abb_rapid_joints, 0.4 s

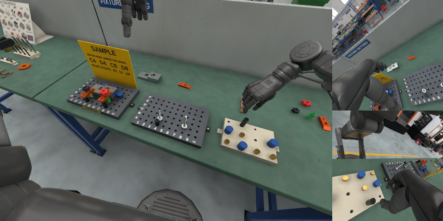R joints 95 45 -99 72 132 -89 -96, 474 -243 139, 0 0 -100, -50 87 0, 18, tips 15 24 124, 15 70 125, 6 43 74, -10 40 66, -22 39 59. L joints 120 42 -72 103 87 -104 60, 429 165 429, 0 0 -100, -100 0 0, 96, tips 15 12 123, 21 -106 124, 4 -106 125, -13 -107 122, -28 -104 102. Torso joints 338. Base. Head 12 50. Camera 74 15 545, 62 13 -77, 20 -98 0
T_ROB_R: MoveAbsJ [95.3,45.1,-98.8,71.6,131.9,-89.0,-95.7], vmax, fine, tool0;
T_ROB_R: g_MoveTo 17.7;
T_ROB_R: Set_thumb [15.2,23.9,124.3];
T_ROB_R: Set_index [15.1,70.0,125.3];
T_ROB_R: Set_middle [6.2,43.0,74.2];
T_ROB_R: Set_ring [-10.2,40.2,65.7];
T_ROB_R: Set_little [-21.6,39.3,59.2];
T_ROB_L: MoveAbsJ [120.3,41.7,-72.4,103.2,87.4,-103.6,60.4], vmax, fine, tool0;
T_ROB_L: g_MoveTo 96.0;
T_ROB_L: Set_thumb [15.1,12.0,123.1];
T_ROB_L: Set_index [21.1,-105.7,124.2];
T_ROB_L: Set_middle [4.0,-106.2,125.3];
T_ROB_L: Set_ring [-12.5,-106.9,121.5];
T_ROB_L: Set_little [-28.1,-104.4,102.2];
Set_torso [338.2];
Set_base [0.0,0.0,0.0];
Set_head [11.8,49.8];

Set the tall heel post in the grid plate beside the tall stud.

T_ROB_R: MoveAbsJ [89.0,44.8,-100.6,68.0,130.0,-85.1,-102.5], vmax, fine, tool0;
T_ROB_R: g_MoveTo 17.3;
T_ROB_R: Set_thumb [15.8,23.7,124.3];
T_ROB_R: Set_index [14.9,69.5,125.2];
T_ROB_R: Set_middle [6.0,43.2,74.5];
T_ROB_R: Set_ring [-10.3,40.1,65.7];
T_ROB_R: Set_little [-20.9,39.6,59.3];
T_ROB_L: MoveAbsJ [120.5,41.6,-72.4,103.0,87.5,-103.8,60.3], vmax, fine, tool0;
Set_torso [336.7];
Set_base [0.1,0.0,0.0];
Set_head [11.6,49.8];
